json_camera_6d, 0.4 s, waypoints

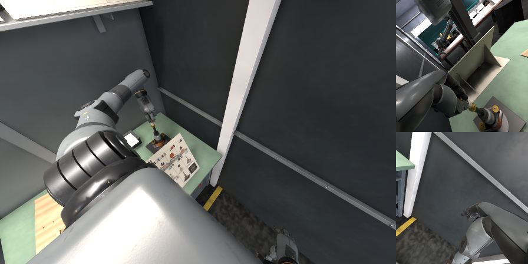R 305 459 543, -1 62 79, 64 -60 47, 96, tips 17 -13 122, 29 106 123, 6 107 125, -18 107 121. L -284 -74 787, 3 65 76, -60 -60 53, 0, tips 17 -39 123, 24 -54 124, 6 -57 124, -13 -42 57. Base. Head 40 52. Camera 1654, 0 -62 -78
{"right": {"position": [0.305, 0.459, 0.543], "rotation": [-0.765, -0.511, 0.393, 0.644, -0.600, 0.474], "gripper": 0.096, "thumb": [0.017, -0.013, 0.122], "index": [0.029, 0.106, 0.123], "middle": [0.006, 0.107, 0.125], "ring": [-0.018, 0.107, 0.121]}, "left": {"position": [-0.284, -0.074, 0.787], "rotation": [-0.802, 0.469, -0.369, -0.596, -0.602, 0.531], "gripper": 0.000, "thumb": [0.017, -0.039, 0.123], "index": [0.024, -0.054, 0.124], "middle": [0.006, -0.057, 0.124], "ring": [-0.013, -0.042, 0.057]}, "base": [0.000, 0.000, 0.000], "head": [0.698, 0.900]}

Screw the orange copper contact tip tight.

{"right": {"position": [0.306, 0.460, 0.543], "rotation": [-0.765, -0.511, 0.392, 0.644, -0.602, 0.472], "gripper": 0.096, "thumb": [0.017, -0.013, 0.122], "index": [0.029, 0.106, 0.124], "middle": [0.006, 0.107, 0.125], "ring": [-0.018, 0.107, 0.121]}, "left": {"position": [-0.284, -0.075, 0.785], "rotation": [-0.802, 0.469, -0.369, -0.596, -0.602, 0.531], "gripper": 0.004, "thumb": [0.017, -0.037, 0.124], "index": [0.024, -0.056, 0.125], "middle": [0.006, -0.059, 0.125], "ring": [-0.013, -0.041, 0.057]}, "base": [0.000, 0.000, 0.000], "head": [0.697, 0.900]}
